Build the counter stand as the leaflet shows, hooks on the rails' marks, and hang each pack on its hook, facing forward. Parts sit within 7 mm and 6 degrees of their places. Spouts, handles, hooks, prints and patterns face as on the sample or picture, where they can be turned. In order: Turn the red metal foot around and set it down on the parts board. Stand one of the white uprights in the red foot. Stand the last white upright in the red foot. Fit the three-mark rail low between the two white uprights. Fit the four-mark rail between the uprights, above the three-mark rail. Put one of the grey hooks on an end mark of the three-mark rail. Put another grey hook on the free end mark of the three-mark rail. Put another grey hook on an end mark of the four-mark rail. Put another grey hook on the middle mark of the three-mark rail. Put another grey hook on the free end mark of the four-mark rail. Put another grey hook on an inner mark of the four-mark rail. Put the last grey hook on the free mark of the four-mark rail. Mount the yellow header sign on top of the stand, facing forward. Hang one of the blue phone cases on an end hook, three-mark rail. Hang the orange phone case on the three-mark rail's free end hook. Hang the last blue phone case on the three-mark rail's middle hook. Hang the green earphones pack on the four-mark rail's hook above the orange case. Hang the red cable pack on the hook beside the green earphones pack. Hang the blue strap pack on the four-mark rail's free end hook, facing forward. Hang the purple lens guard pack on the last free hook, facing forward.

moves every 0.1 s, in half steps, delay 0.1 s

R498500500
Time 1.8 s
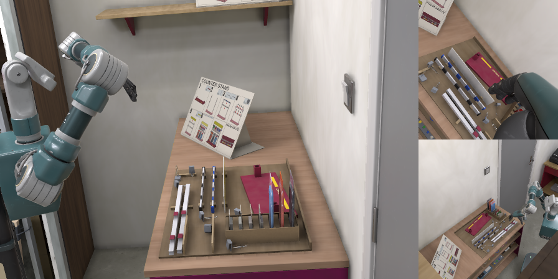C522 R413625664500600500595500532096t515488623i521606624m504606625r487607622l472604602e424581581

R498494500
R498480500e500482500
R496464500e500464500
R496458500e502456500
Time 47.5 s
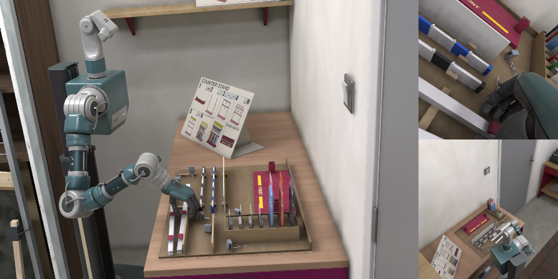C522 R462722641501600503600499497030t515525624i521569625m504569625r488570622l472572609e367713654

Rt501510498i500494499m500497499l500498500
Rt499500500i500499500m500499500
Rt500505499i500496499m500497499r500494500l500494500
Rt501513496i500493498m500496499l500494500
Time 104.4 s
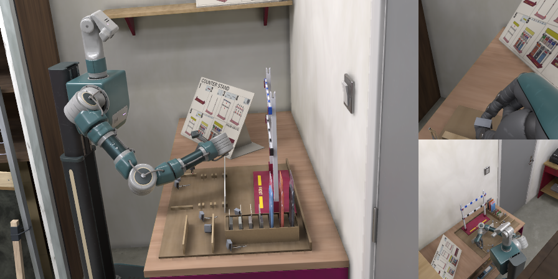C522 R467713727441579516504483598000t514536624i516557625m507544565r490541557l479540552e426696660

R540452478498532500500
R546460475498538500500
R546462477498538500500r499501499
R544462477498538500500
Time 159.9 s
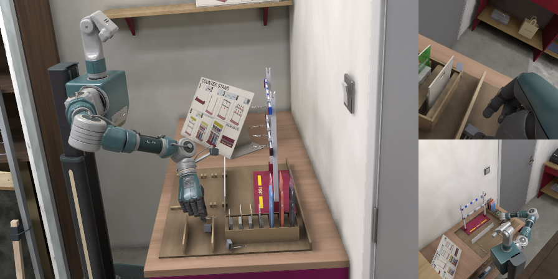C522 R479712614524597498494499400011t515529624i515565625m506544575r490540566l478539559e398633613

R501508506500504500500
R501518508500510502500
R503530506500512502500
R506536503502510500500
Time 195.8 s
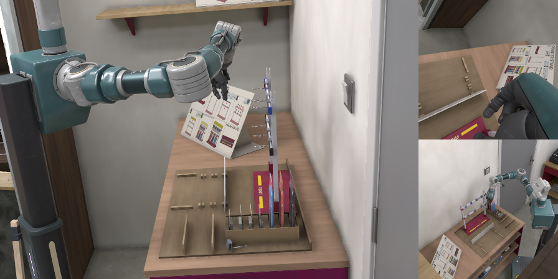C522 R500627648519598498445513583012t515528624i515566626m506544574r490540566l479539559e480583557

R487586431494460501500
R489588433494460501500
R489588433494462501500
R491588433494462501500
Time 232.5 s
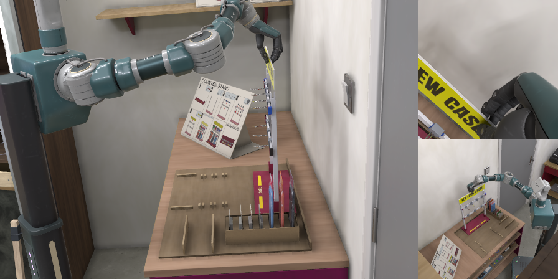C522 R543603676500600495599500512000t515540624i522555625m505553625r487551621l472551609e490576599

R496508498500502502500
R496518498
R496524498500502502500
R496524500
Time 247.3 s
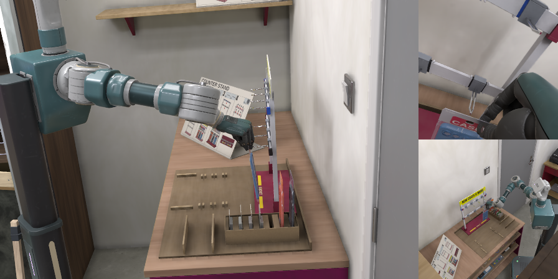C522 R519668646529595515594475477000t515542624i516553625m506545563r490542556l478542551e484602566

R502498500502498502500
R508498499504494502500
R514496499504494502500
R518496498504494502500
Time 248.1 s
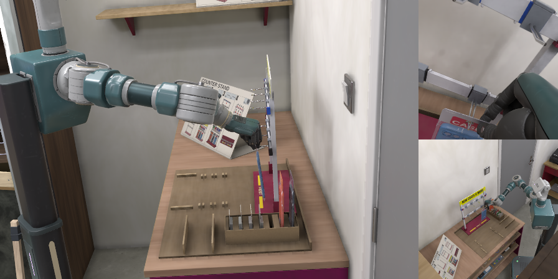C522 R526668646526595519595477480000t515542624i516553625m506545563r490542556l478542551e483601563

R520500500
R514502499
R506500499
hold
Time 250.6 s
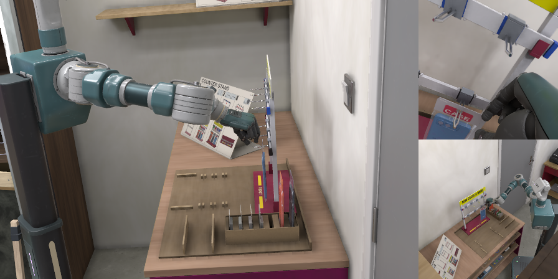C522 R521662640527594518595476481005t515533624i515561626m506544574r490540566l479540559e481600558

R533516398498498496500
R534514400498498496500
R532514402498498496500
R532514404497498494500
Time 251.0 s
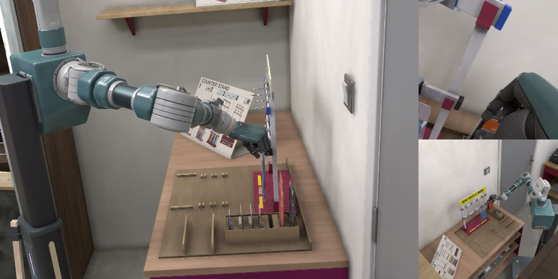C522 R529665619529594517595473483005t515533624i515561626m506544574r490540566l479539560e470597543

R530514406
R526512419498500496500
R518508442
R511504467
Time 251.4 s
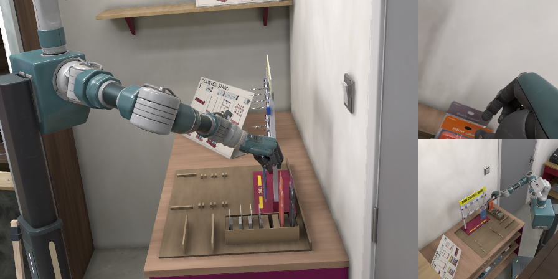C522 R535668601532593516594471484005t515533624i515561626m506544574r490540566l479539560e460594533

R502502486500500498500
hold
hold
hold
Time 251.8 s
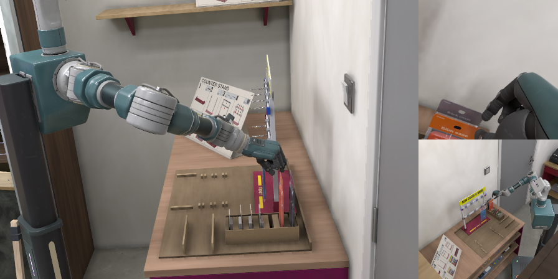C522 R536669598532593516594470484005t515533624i515561626m506544574r490540566l479539560e458593532

R506506503
R513516505500498498500
R515526506
R511532507502500498500
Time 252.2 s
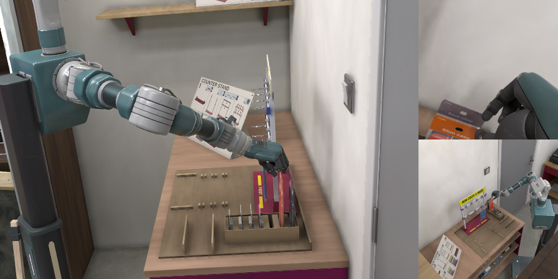C522 R538671599533593516594469485005t515533624i515561626m506544574r490540566l479539560e460594533

R505530508
R499526506500500498500
hold
R496504500
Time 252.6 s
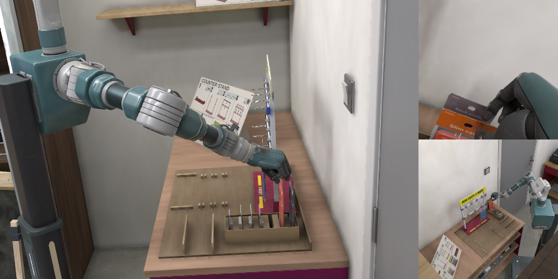C522 R540678600534593517594469485005t515533624i515561626m506544574r490540566l479539560e463596536

R496498500
Rt500505500i501494500
hold
Rt500505500i501493500
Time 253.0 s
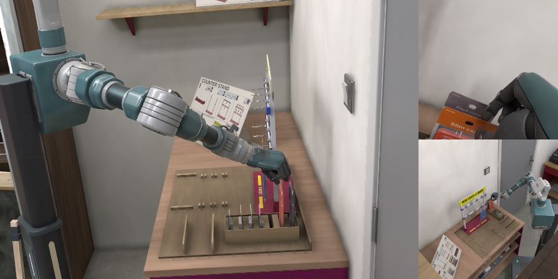C522 R540678600534593516594468485001t515535625i516558626m506544574r490540566l479539560e464596536

Rt500505500i501494499
Rt500505500
Rt500502500i500498500
Rt500504498i500494498r500500499l500500499
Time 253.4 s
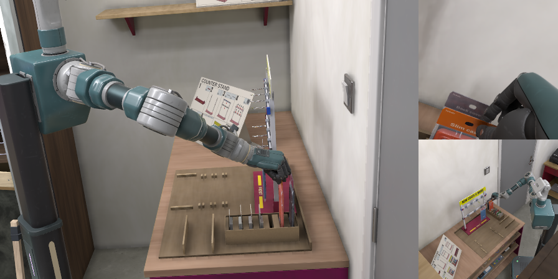C522 R540678600534593516594468485000t515539625i517553626m506544574r490540566l479539560e464596536

Rt501508496i502489496m500500497r500500497l501500498
Rt501511495i502487495l501500497
R498488500500502502500t501512496i502489496m500500497r500500497
R498468500501502506500m500500497r500500497l501500497
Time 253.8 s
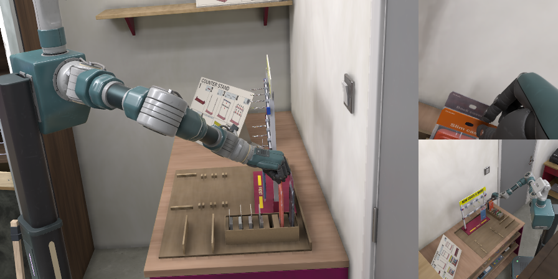C522 R540678600534593516594469485000t515539624i517551625m506544571r490540564l479539557e464596536

R498444502501504510500i502490496m500500497r500500497
R496424502501504512500m500500497r500500497l500500498
R484416520501504512500m500500497r500500497l500500498
R463418546501504508500
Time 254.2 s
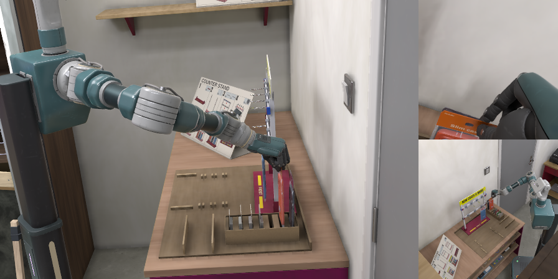C522 R539666600527595516595476482000t515540624i517551625m506544568r490540560l479539554e461594534

R445428568t502511496m500500497r500501498l500501498
R440436577
R440442581m500500497r500501498
R441448587
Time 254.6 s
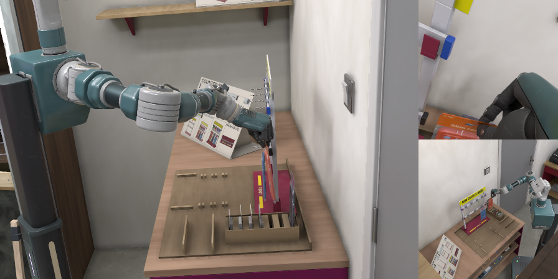C522 R529651614526595516595478480000t515540624i517551625m506544565r490540558l479540552e462594535

R441456591m500501498r499501499l500501499
R444462596500502498500
R448470600e569490583
R453480606r500502499l500501499e569482599
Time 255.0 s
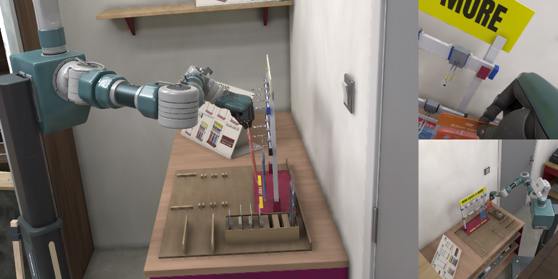C522 R517643633526595516595477479000t515540624i517551625m506545562r490541557l478541551e473596546

R461490607e564486606
R465508610
R475518609
R483532608500502500500
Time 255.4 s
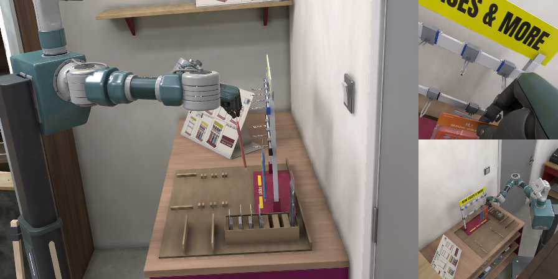C522 R510642656527595516595477479000t515540624i517551625m506545562r490543556l478542551e486594569

R489544604
R497552601
R504560594500500498500e504530596
R510568589e498532591
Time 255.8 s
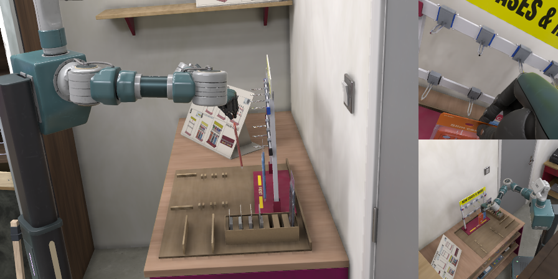C522 R509652677527595515595477478000t515540624i517551625m506545562r490543556l478542551e491600593

R521568580502500498500e492534579
R535564569e490532561
R547546547
R548524521
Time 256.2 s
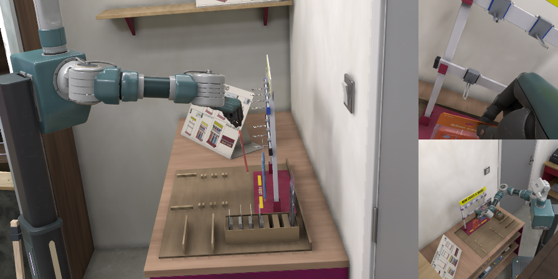C522 R515666693528595515594476478000t515540624i517551625m506545562r490543556l478542551e490606611

R536506502t503511496
R518498496
hold
hold
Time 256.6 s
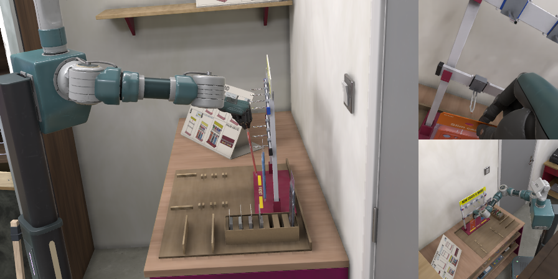C522 R522667694528595515595476478000t515540624i517551625m506545562r490543556l478542551e489608612

hold
R506500499500506500500
R514500499502508502500
R520500498502508504500
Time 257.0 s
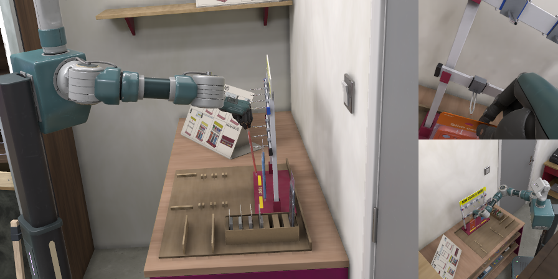C522 R523668694528595515594476476000t515540624i517551625m506545562r490543556l478542551e489608613

R524500495
R526498497
R524498497500502500500
R524498499
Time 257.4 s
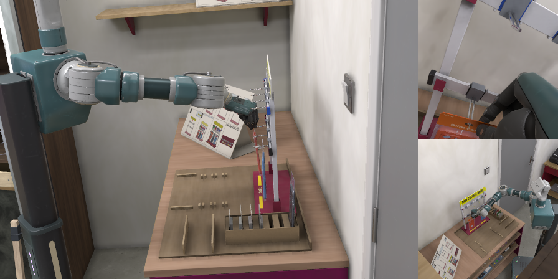C522 R528668694527595515594478473000t515540624i517551625m506545562r490543556l478542551e489608613

R524498499
R520500498
R516502496e500496504
hold
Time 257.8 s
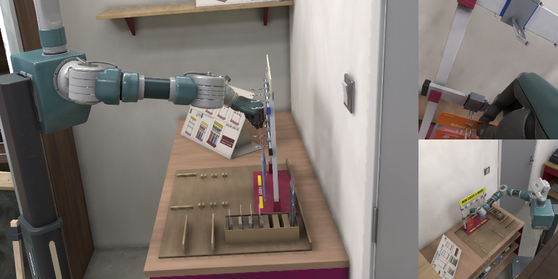C522 R533668694527595515594478473000t515540624i517551625m506545562r490543556l478542551e489608613

R500498502
hold
hold
Rt503509497i501493497
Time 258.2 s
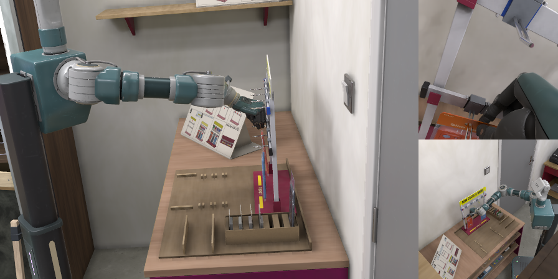C522 R534668694527595515594478473000t515540624i517551625m506545562r490543556l478542551e489608613

Rt501503499i500498499
Rt500499500i500501500
Rt500498500i500501500
Rt500498500i500501500
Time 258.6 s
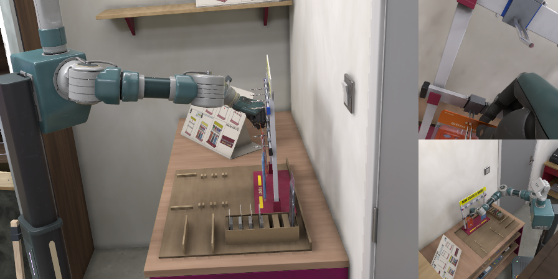C522 R534668694527595515594478473000t515538624i517553625m506545562r490543556l478542551e489608613

Rt500498500i500502500
hold
Ri499503500m500500501r500500501l500500501
R496496498i499503500m500499505r500498504l500499504
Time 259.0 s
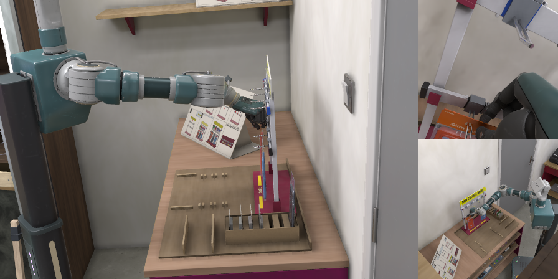C522 R534668694527595515594478473000t515536624i517554625m506545562r490543556l478542551e489608613

R496486498m500499504r500499503l501497504
R494472501t500498500i499504500m500499507r500498506l501498505
R488466501t500497500i499504500l500500503
R478468500t500497500m500501504r500500504l500500503
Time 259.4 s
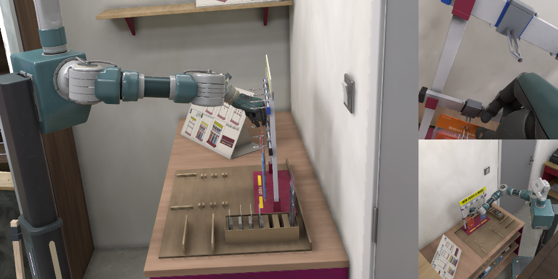C522 R534665694527595515593478472001t515535624i516558625m506544569r490541561l478539556e489606613

R453478495m500500502r500500502
R430488485m500500502r500500502l501500502e502498486
R429500453500498498500m500500502r500500502e505496455
R443504422500496498500m500500502r500500502e506494425
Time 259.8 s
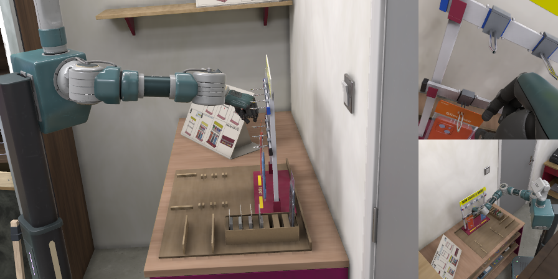C522 R524661691527595515594477473004t515533624i516561625m506544572r490540565l479539558e490605610

R457508400498496498500l500499501
R467510395498496498500
R475510396498496496500
R483508397
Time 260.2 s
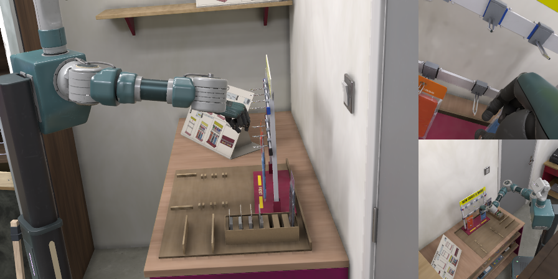C522 R516663671529595515594476476004t515533624i515561625m506544574r490540566l478539560e491605593

R493508394500498498500e477484396
R503510393500496498500
R515508394498496496500
R521508395498496496500
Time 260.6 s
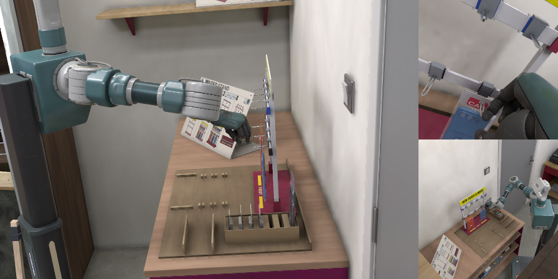C522 R516665649530594516594474478004t515533624i515561625m506544574r490540566l478539560e486602571

R530506400
R538506403500498498500
R544506405500496496500
R550506406
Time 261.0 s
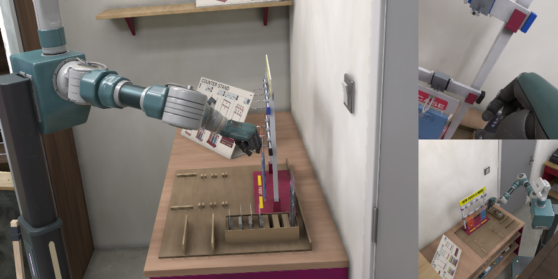C522 R523666628531594516594472480004t515533624i515561625m506544574r490540566l478539560e476600551

R555506410500498498500
R559506413498498498500
R560504419498496496500
R554502426
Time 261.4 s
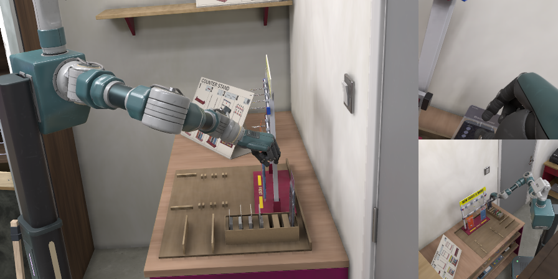C522 R536668609532593516594471483004t515533624i515561625m506544574r490540566l478539560e466596538

R542502441
R528502459500500498500
R514500480
hold
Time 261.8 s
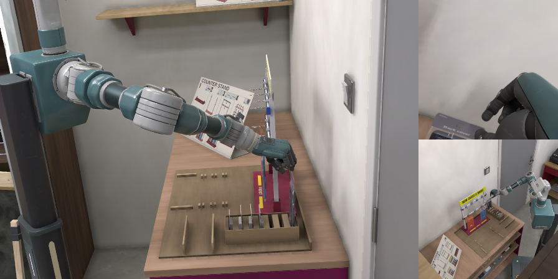C522 R544669598533593516594469484004t515533624i515561625m506544574r490540566l478539560e462595534

hold
hold
R506506503502498500500
R515516504502498502500
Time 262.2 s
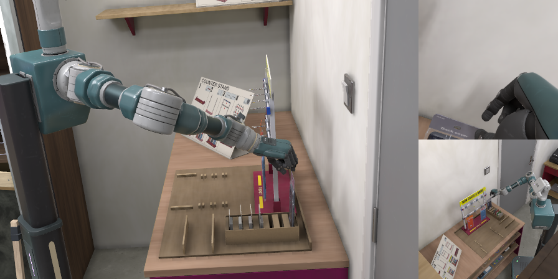C522 R545669598533593516594469484004t515533624i515561625m506544574r490540566l478539560e461595534

R517526506
R513532507500500502500
R505532508
R499526506
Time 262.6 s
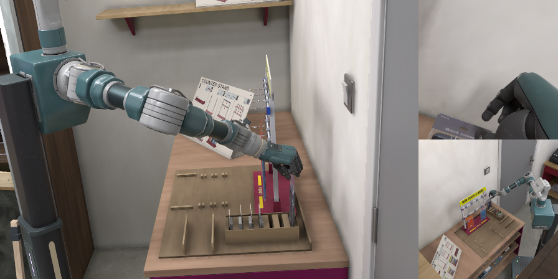C522 R548675599532593517594471484004t515533624i515561625m506544574r490540566l478539560e465596537

R494514505
hold
hold
Rt500502500i500498500
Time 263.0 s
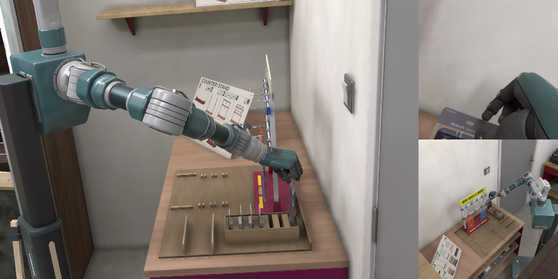C522 R548678600532593517594471484004t515533624i515561625m506544574r490540566l478539560e466597539

Rt500504500i501496500
Rt500504500i501496500
Rt500504500i501495500
Rt500504500i500496500
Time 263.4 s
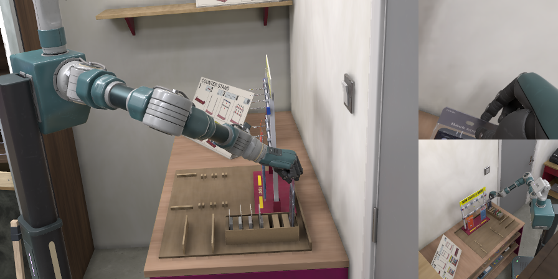C522 R548678600532593517594471484000t515537624i516557625m506544574r490540566l478539560e466597539

Rt500504500i500495500
Rt500504500i500496500
Rt500501499i500498499
Rt500505498i501494497m500500499r500500499l500501499
